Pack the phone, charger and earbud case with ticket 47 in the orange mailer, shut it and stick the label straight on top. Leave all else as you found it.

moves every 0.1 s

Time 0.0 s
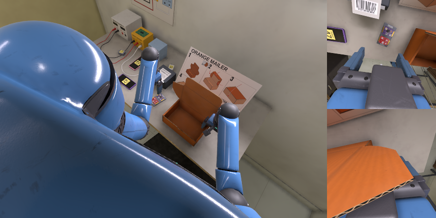C561 R567693322500600500574500433094e562645242 L488680384500600500574500433094e482647308

R502501500 L502501500
R502502500 L498502503501495500500
L492504508503488501500
L486507513504482501500
L481508517505477500500
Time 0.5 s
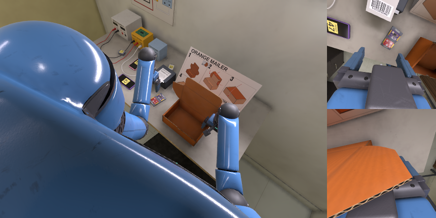C561 R567693322500600500574500433094e562645242 L483682388499600505587503451094e480647308

L479508519507474500500
L478508519507473501500
L478508518506473501500
L478508518507473501500
L478508518507473501500
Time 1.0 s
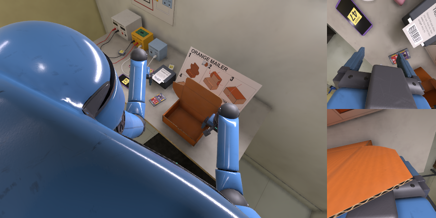C561 R567693322500600500574500433094e562645242 L470686399493598516600507501094e478647310

L479507518507473501500
L478507518507473501500
L478508518506473501500
L478508518506473501500
L478508517507474501500
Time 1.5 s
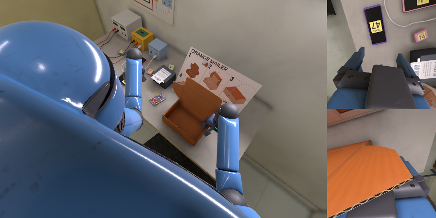C561 R567693322500600500574500433094e562645242 L457690409482596521585505552094e476644316

L478510516507474501500
L479513516506474501500
L485516512505481501500
L494517506503491501500
L499513502501497500500
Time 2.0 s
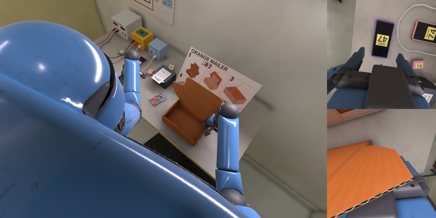C561 R568693322500600500574500433094e562645242 L448698415473594521563500578094e474641321

L501507500
hold
hold
hold
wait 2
L503501500
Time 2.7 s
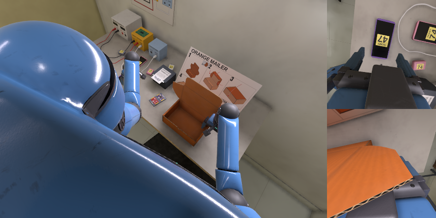C561 R567693322500600500574500433094e562645242 L448699415474594521563500578094e474641321

L504501500
hold
hold
hold
L502507499
L502515499
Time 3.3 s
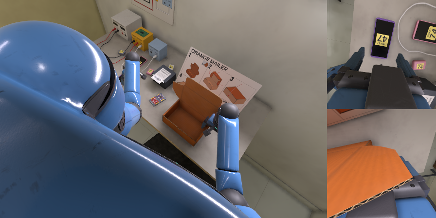C561 R567693322500600500574500433094e562645242 L448700415474594521563500578094e474641321

L501524499500501501500
L501528500
L502524499500501500500
L502516499
L502509499
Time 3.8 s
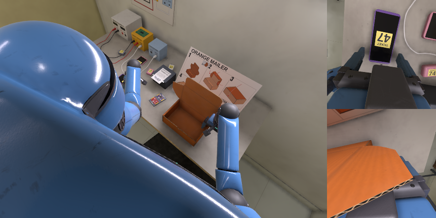C561 R567693322500600500574500433094e562645242 L448712414474594522564500577094e474641322

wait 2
L502500500500500500460
L502500500500500500460
L502500500500500500460
hold
L501501499
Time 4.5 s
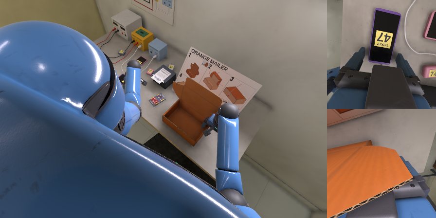C561 R567693322500600500574500433094e562645242 L448713415474594522564500577084e474641323

L501501499500500501460
L502500499500500501460
L502500500500500500490
L502501500500500500490
L502500500500500500490
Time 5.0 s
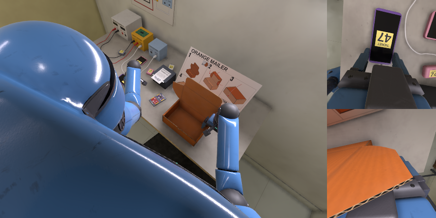C561 R567693322500600500574500433094e562645242 L448713414474594522564500577067e474641323

hold
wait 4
R503495495501500499500 L501492500
R506488488503500498500 L502482499500501501500
R511481476506500495500 L504468496500502501500
R515476464508500493500 L508459491500505501500
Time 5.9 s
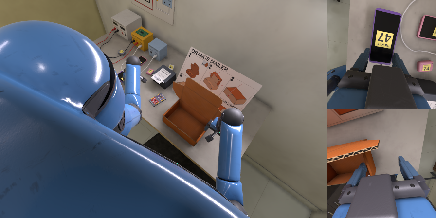C561 R570686314506600507575500433094e561648234 L449702413474594522566500575067e474642319

R518479456509500492500 L518468477500513502500
R519486452509500492500 L527484462499520503500
R520494450509500492500 L531492456498524503500
R521500449508500492500 L533493455498525502500
R521504450508501492500 L533494455498526502500
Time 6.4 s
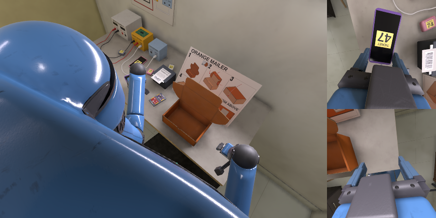C561 R579680288521595524575501433094e556653202 L463693392481594530590504543067e477650298

R519505454508500493500 L533494455498526503500
R515504465505500494500 L532494455499525503500
R511504478503500496500 L532494455499525502500
R507503490 L533494455499526502500
R504503497 L533493455499526502500
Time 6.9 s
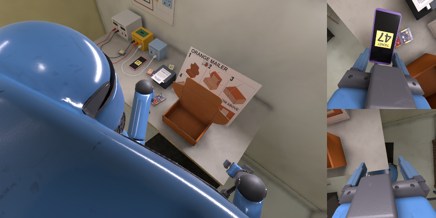C561 R585681274528591532575500433094e549649181 L480689367493593535600509496067e476653272

L533493454498525501500
L532492453498525501500
L532492453498526501500
L532492452498527501500
L533492452498527500500
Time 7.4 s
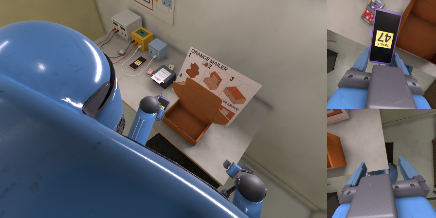C561 R584681274528591531575500433094e549649181 L495684341508595532585510449067e466648252

L533492453498527500500
L532494454498528500500
L531495454497528499500
L530496454496528499500
L529496455497528499500
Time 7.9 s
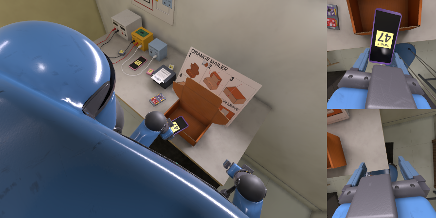C561 R584681274528591531575500433094e549649181 L510680316522595520548507413067e449643248

L528497456497528498500
L528498456496528498500
L527498455496528498500
L526498455497527498500
L525496455498527497500
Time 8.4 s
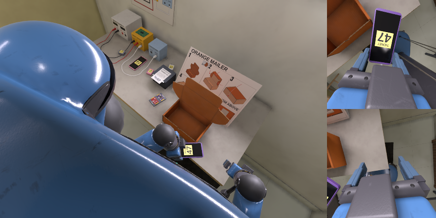C561 R584681274528591531575500433094e549649181 L523678292531595501498502400067e438642261

L522495458498526497500
L517496468498520498500
L512497479499512499500
L508499488499507499500
L504500495
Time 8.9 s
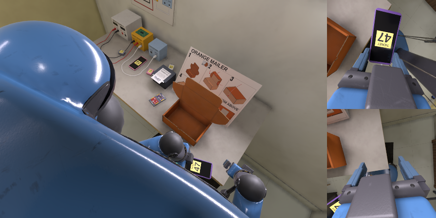C561 R584681274528591531575500433094e548649181 L529675280533594491472500404067e439645272

L502501498
hold
hold
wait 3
R505503500
R506504500 L502502499
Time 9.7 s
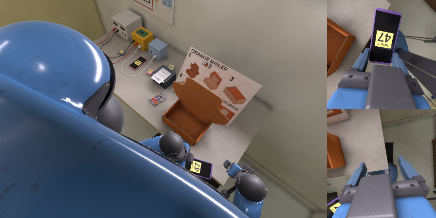C561 R585682274528591531575500433094e548649181 L529675279533594491472500404067e439645272

R504503500500500500500
R503502500
hold
hold
B500501499
B501506496
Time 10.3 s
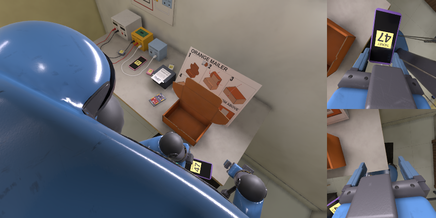C561 R585682274528591532575500433094e548649181 L529675279533594491472500404067e439644272

B503514490
B505522484
B507530479
B509537475
B510543470
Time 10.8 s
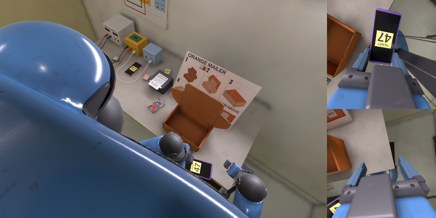C561 R585682274528591532575500433094e550649180 L529675280533594491472500404067e440644269

B512547467
B515551461
B521553455
B526552450
L498503510499500499500 B529551448
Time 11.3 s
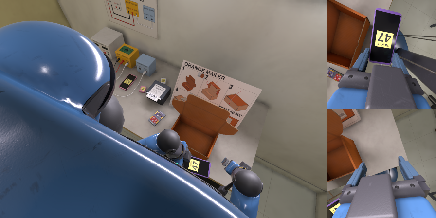C560 R582682281528590532575500433094e550650191 L526676286533594491471502404067e435644274

B528553450
B520557460
R502504506 B513557465
B508553467
B505547469
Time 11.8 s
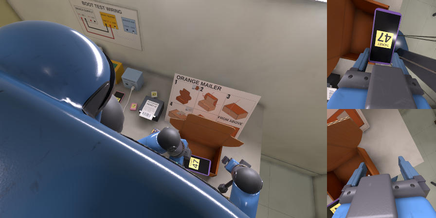C561 R583682280528591531575500433094e551651189 L527676285534594490471500404067e439645269

B504540473
B504533478
B503525483
B503517488
B502509493
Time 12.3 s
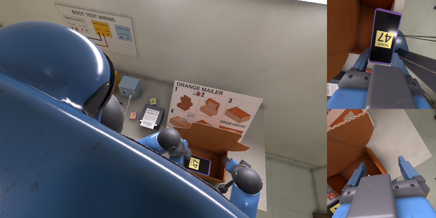C561 R583683280528591531575500433094e549651190 L527676285534594490471500404067e437645272

L502501499
hold
hold
hold
hold
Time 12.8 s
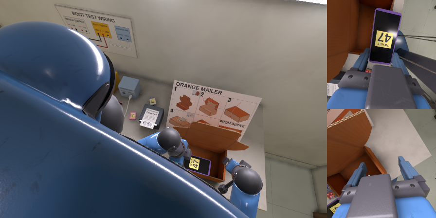C560 R583683281528591532575500433094e548651192 L527676286533594491471501404067e437645274

hold
hold
hold
hold
R510502493 L507505505
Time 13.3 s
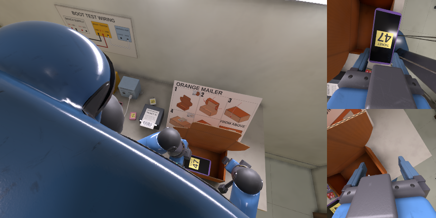C560 R584683281528591532575500434094e548651192 L527677287533594491471501404067e437645274

R517504487 L515512510
R519506485 L525520515
R517505486 L531524518
R511504491 L527520515500499500500
L517514509
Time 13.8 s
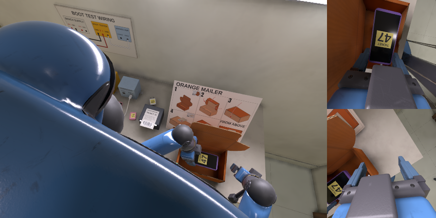C560 R591684273528591532575500433094e542650189 L540686293533594490472500404067e449650276

L508508505500500500500
L504504503
hold
hold
hold
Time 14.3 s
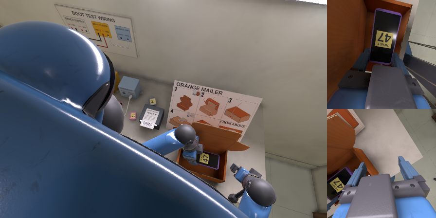C560 R591684273528591532575500433094e542650189 L541687294533594490472500404067e452650277

hold
hold
R500502502 L500501502
L499502502
R500502502 L500502502
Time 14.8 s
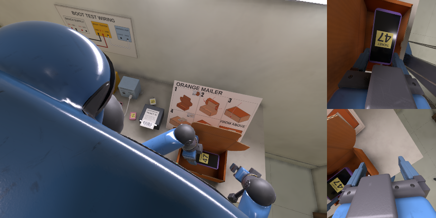C560 R591684273528591532575500433094e542650189 L541687294533594490472500404067e452650276

hold
hold
hold
L501509501
L501518501
L501530501
